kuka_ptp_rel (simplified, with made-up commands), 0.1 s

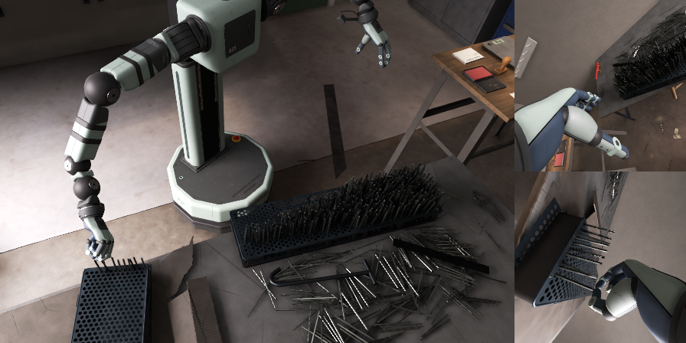R joints 133 80 -41 64 -47 12 -106, 326 -768 140, 26 -75 -61, 96 28 7, 0, tips 15 32 91, 16 45 92, 5 37 57, -8 35 51. L joints 152 41 48 113 60 -8 -23, 504 220 409, 0 0 -100, -100 0 0, 81, tips 13 10 103, 18 -89 104, 3 -89 105, -11 -90 102. Torso joints 623. Base. Camera 987 -880 1161, -42 49 -76, 73 68 4

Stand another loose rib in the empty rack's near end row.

R: GRIP(0.8)
R: SET_thumb({thumb_x -0.1, thumb_y -2.3, thumb_z -0.1})
R: SET_index({index_x -0.9, index_y 3.5, index_z -0.2})
R: SET_middle({middle_x 0.0, middle_y 0.0, middle_z 1.9})
R: SET_ring({ring_x 0.0, ring_y -1.0, ring_z 1.9})
